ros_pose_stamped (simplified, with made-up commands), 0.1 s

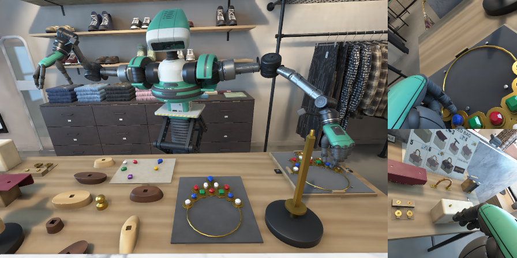R 449 -391 312, 0 0 -100, 94 -34 0, 96, tips 15 -12 123, 21 106 124, 4 106 125, -13 107 122, -28 104 102. L 358 729 33, 1 -1 -100, -94 -35 -1, 10, tips 15 -29 124, 15 -65 125, 7 -45 71, -10 -39 64, -21 -39 59. Base. Camera 1066 451 421, -88 -29 -38, -30 95 -3
right_pose: {position: {x: 0.4486, y: -0.3905, z: 0.3117}, orientation: {x: -0.819, y: -0.574, z: 0.001, w: 0.000}}
right_gripper: {position: 0.0960}
right_thumb: {thumb_x: 0.0149, thumb_y: -0.0120, thumb_z: 0.1231}
right_index: {index_x: 0.0211, index_y: 0.1056, index_z: 0.1242}
right_middle: {middle_x: 0.0039, middle_y: 0.1063, middle_z: 0.1253}
right_ring: {ring_x: -0.0126, ring_y: 0.1067, ring_z: 0.1216}
right_little: {little_x: -0.0281, little_y: 0.1044, little_z: 0.1022}
left_pose: {position: {x: 0.3583, y: 0.7286, z: 0.0327}, orientation: {x: 0.822, y: -0.570, z: 0.008, w: 0.002}}
left_gripper: {position: 0.0102}
left_thumb: {thumb_x: 0.0153, thumb_y: -0.0294, thumb_z: 0.1245}
left_index: {index_x: 0.0151, index_y: -0.0646, index_z: 0.1251}
left_middle: {middle_x: 0.0066, middle_y: -0.0446, middle_z: 0.0706}
left_ring: {ring_x: -0.0101, ring_y: -0.0391, ring_z: 0.0637}
left_little: {little_x: -0.0214, little_y: -0.0393, little_z: 0.0587}
base: {forward: 0.0000, left: 0.0000, turn_left: 0.000}

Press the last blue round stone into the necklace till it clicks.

right_pose: {position: {x: 0.4485, y: -0.3907, z: 0.3116}, orientation: {x: -0.819, y: -0.574, z: 0.001, w: 0.000}}
left_pose: {position: {x: 0.3584, y: 0.7286, z: 0.0374}, orientation: {x: 0.822, y: -0.570, z: 0.008, w: 0.002}}
left_thumb: {thumb_x: 0.0154, thumb_y: -0.0292, thumb_z: 0.1245}
left_index: {index_x: 0.0148, index_y: -0.0650, index_z: 0.1259}
left_middle: {middle_x: 0.0065, middle_y: -0.0443, middle_z: 0.0721}
left_ring: {ring_x: -0.0101, ring_y: -0.0391, ring_z: 0.0652}
left_little: {little_x: -0.0210, little_y: -0.0394, little_z: 0.0590}
